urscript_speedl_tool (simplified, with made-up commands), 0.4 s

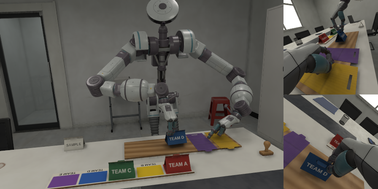R 144 458 1038, -2 99 12, 16 12 -98, 0, tips 21 47 153, 30 67 155, 6 68 155. L 452 550 1121, -41 91 7, 67 24 70, 0, tips 44 -96 117, 40 -136 149, 7 -50 80. Base. Camera 564, -1 21 98, 100 6 0

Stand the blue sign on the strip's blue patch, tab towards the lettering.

right: speedl(in_tool([-0.224, 0.034, -0.032, 0.02, 0.02, 0.02]), a=5)
right: rq_move(255)
right: set_thumb([0.000, 0.000, 0.000])
right: set_index([0.000, 0.000, 0.000])
right: set_middle([0.000, 0.000, 0.000])
left: speedl(in_tool([0.000, 0.000, 0.000, 0.00, 0.00, 0.00]), a=5)
left: rq_move(255)
left: set_thumb([0.000, 0.000, 0.000])
left: set_index([0.000, 0.000, 0.000])
left: set_middle([0.000, 0.000, 0.000])
set_base([0.000, 0.000, 0.000])
